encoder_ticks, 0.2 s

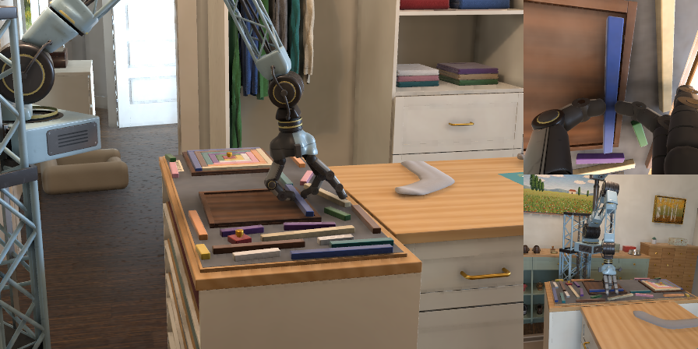R joints 35 43 -10 112 20 20 -19, 533 -434 34, 9 -8 -99, 75 -65 12, 13, tips 0 -20 158, 30 113 166, 0 16 160, -30 106 170. Torso joints 597. Base. Camera -916 -1480 575, 75 60 -26, 63 -78 0
2445,2533,1938,3321,2271,2275,1832,13,0,-20,158,30,113,166,0,16,160,-30,106,170,597,0,0,2048

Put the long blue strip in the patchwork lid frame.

2440,2539,1940,3320,2273,2269,1836,0,0,-17,157,30,114,166,0,12,158,-30,105,171,597,0,0,2048
